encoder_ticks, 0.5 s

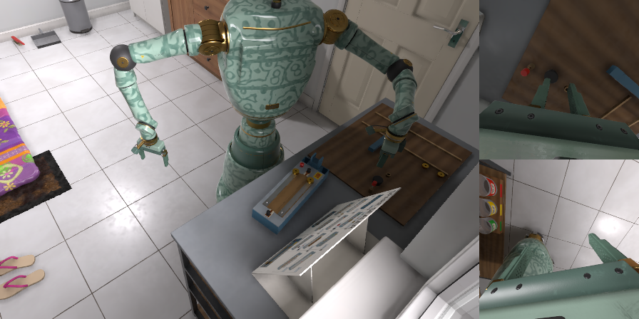R joints -24 85 -49 98 43 -17 88, 102 -523 682, 0 0 -100, -56 -83 0, 110. L joints 65 51 -63 91 107 -112 -59, 505 321 909, 0 0 -100, -76 65 0, 35. Torso joints 345. Base. Camera 1175 -427 1798, -65 19 -73, 24 97 3
1770,3020,1485,3161,2533,1850,3050,110,2782,2623,1331,3083,3261,779,1375,35,345,0,0,2048

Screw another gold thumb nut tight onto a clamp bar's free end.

1770,3020,1485,3162,2533,1850,3050,110,2765,2708,1348,2987,3260,850,1586,35,345,0,0,2048
